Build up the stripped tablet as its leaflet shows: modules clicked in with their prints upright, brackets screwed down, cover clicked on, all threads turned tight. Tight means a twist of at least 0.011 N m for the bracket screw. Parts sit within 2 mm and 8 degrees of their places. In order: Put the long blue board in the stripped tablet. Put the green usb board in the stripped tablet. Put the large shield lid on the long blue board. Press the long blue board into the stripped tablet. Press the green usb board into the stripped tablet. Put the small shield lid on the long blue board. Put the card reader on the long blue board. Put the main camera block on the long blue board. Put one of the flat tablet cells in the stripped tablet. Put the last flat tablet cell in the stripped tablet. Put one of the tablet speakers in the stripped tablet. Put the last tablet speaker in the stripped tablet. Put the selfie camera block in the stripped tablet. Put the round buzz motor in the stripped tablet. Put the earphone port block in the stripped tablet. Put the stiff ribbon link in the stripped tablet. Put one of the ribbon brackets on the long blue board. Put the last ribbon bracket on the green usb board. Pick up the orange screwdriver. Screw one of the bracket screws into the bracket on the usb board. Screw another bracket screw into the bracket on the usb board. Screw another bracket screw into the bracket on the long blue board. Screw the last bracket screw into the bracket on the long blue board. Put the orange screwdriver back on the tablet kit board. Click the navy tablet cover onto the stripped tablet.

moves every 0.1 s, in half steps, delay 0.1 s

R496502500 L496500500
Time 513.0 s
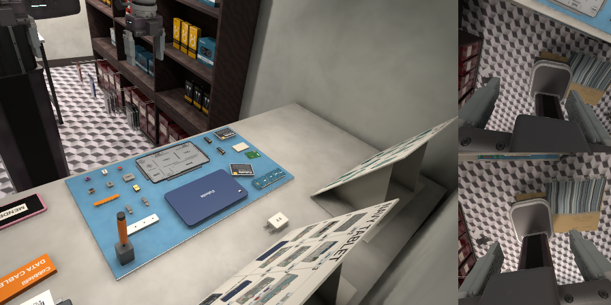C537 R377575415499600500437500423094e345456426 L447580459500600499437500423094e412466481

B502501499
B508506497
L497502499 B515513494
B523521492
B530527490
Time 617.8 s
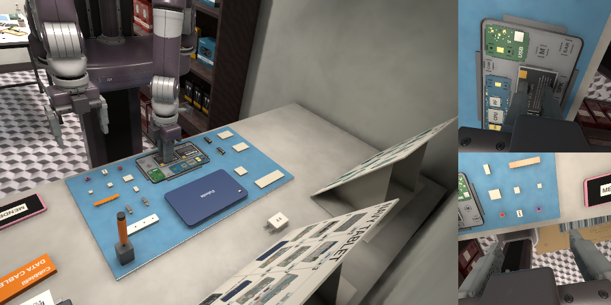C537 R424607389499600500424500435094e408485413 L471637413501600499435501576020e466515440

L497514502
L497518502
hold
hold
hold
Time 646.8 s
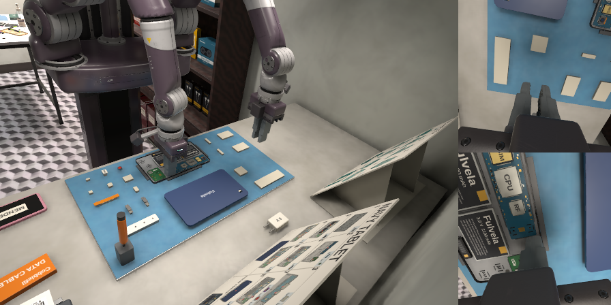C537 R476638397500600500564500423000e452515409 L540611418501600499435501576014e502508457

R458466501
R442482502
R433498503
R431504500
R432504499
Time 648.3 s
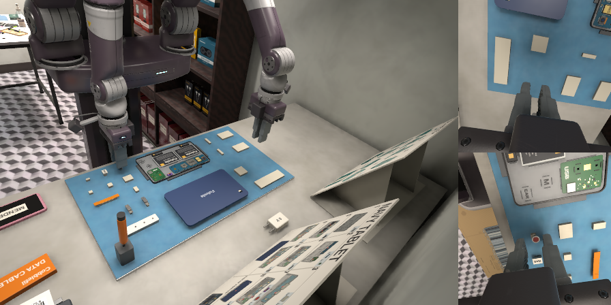C537 R440633398500600501565501424024e436506400 L540611418500600499435501576014e502508457

R496512498
R496522498
R497522499
R497516499
R497510499
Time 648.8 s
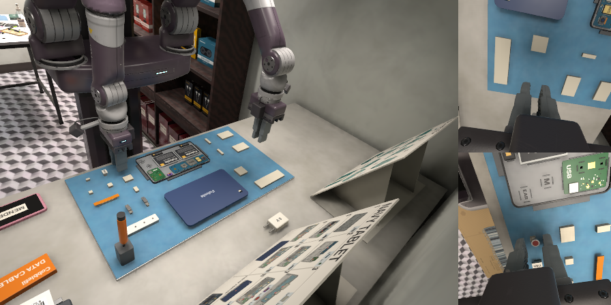C537 R440637397500600501565501424024e438510398 L540611418501600499435501576014e501508457

hold
hold
R497502499500500500485
hold
hold
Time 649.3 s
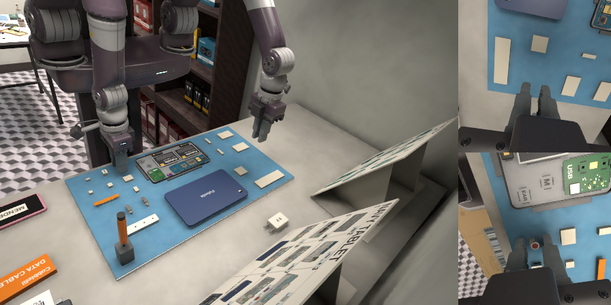C537 R440638397500600501565501424022e438511397 L540611418501600499435501576014e501508457

R496500500
hold
R496500500500500500497
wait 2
R498498501
R498484501
R501472502
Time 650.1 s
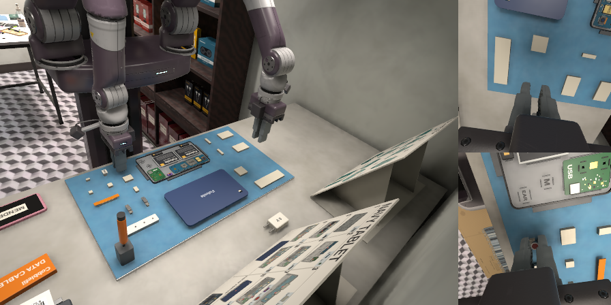C537 R440638397499600501565501424011e438510398 L540611418500600499435501576014e501508457

R520472509
R541480516500502500500
R560490523
R570500526
R558514524
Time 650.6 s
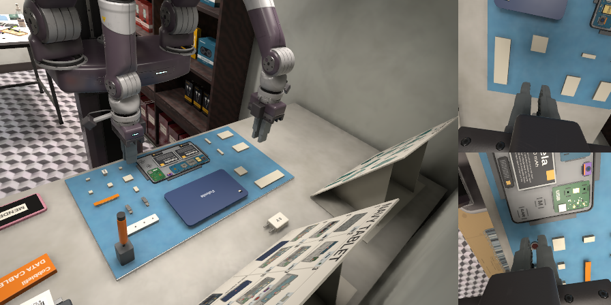C537 R449632400499600500565501424011e440505406 L539611418501600499435501576014e502508457

R540522517
R520522509
R504520502
hold
hold
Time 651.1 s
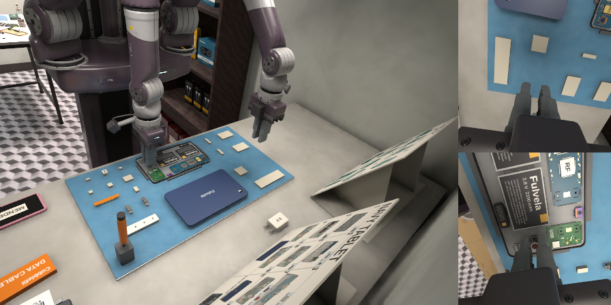C537 R459636404499600500565501424011e448510410 L540611418501600499435501576014e501508457

hold
hold
R498510501
R498516501
R497512499
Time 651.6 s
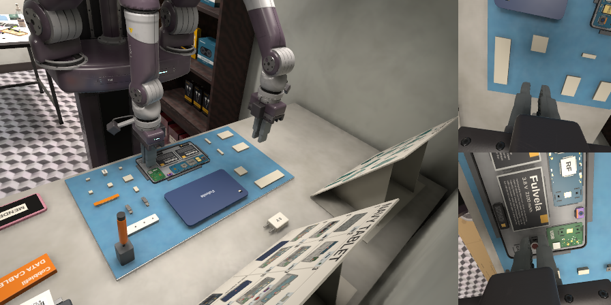C537 R459637404499600500565501424011e448511410 L540611418501600499435501576014e501508457

R497506499
hold
R497502502499502498505
hold
hold
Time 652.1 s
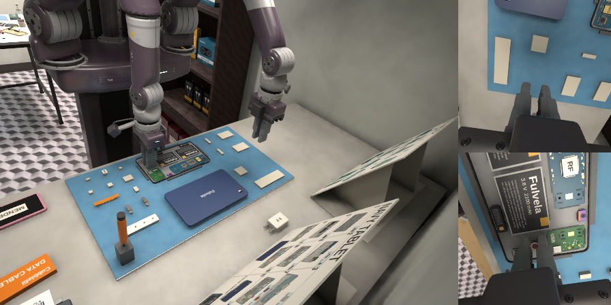C537 R459639404499600500564500423016e449512410 L540611418501600499435501576014e501508457

hold
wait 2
R497498499
R496494500
R496492500
R496494500
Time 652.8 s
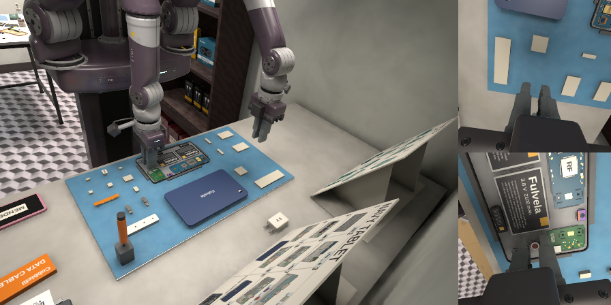C537 R459638404500600500564500423016e449511410 L540611418500600499435501576014e501508457

hold
hold
hold
R497502499500500500484
hold
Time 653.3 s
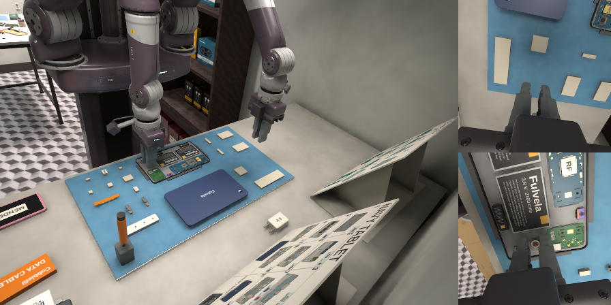C537 R459637404499600500564500423015e448511410 L540611418500600499435501576014e501508457

hold
hold
R498504501
R498510501
R496514500
R496518500
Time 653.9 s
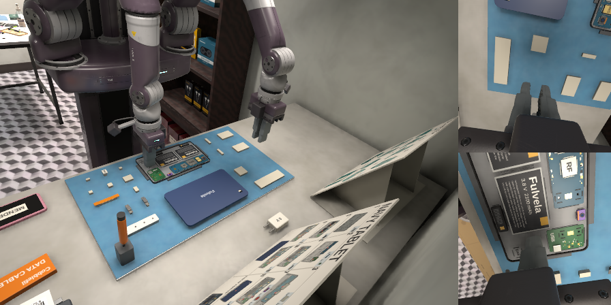C537 R460638404499600500564500423000e448511410 L540611418501600499435501576014e501508457

R496518500
hold
hold
hold
hold
R496496500
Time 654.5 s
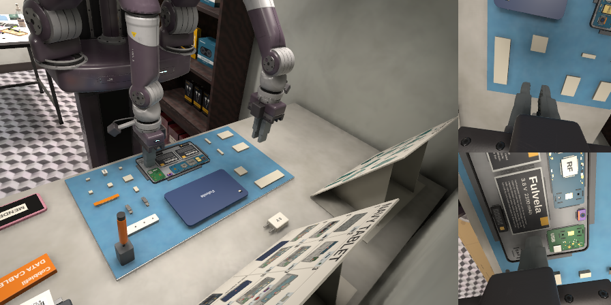C537 R459638404499600500564500423000e448512410 L539611418501600499435501576014e502508457

R492474498502504499524
R480464491502528499500
R461472485502556499500
R447488477500580500500
R437500472500596500500
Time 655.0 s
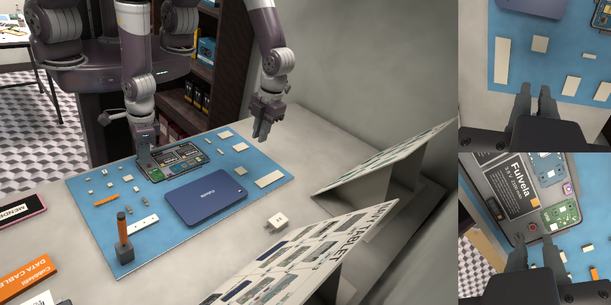C537 R455632402500600500539500408024e443506409 L540611418501600499435501576014e501508457

R433506470500602500500
R432508472502602499500e477508458
R430510476502600499500e478510455
R433510477502594499500e476510456
R449506480500574500500e483508470
